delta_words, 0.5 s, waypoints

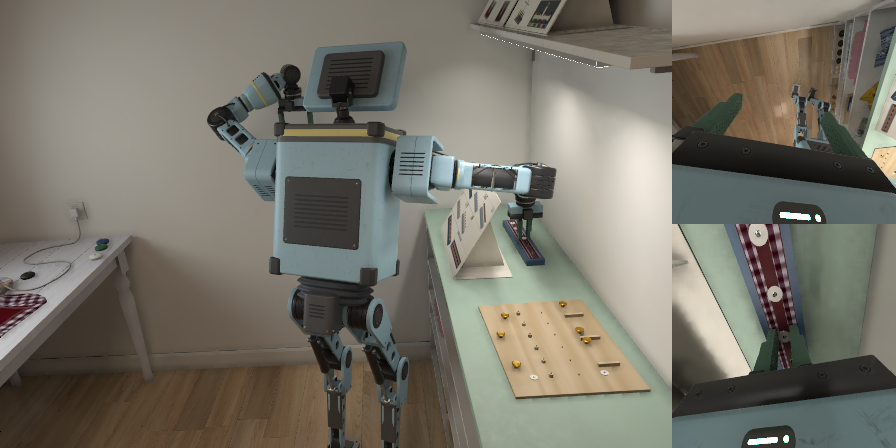R 601 826 1771, -1 100 0, 100 1 -6, 17. L -193 421 2056, 0 100 1, 91 0 -41, 110. Base. Camera 1670, -4 37 93, 100 10 0

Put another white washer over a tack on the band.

R down 8 near 1 tipaway 0 close 4 L right 0
